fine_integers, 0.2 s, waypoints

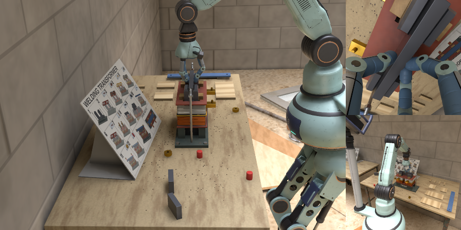R 476 4 201, -3 1 -100, 99 -16 -3, 9, tips 0 -18 147, 5 8 142, -6 8 142. Base. Camera 688 1558 802, -8 -90 -43, -99 11 -4
47560,424,20106,-23757,-20110,188,936,0,-1814,14667,517,805,14224,-641,810,14165,0,0,0

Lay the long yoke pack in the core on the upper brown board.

47438,354,19506,-23755,-20115,167,0,0,436,13456,-695,-678,13119,564,-464,13158,5,5,0
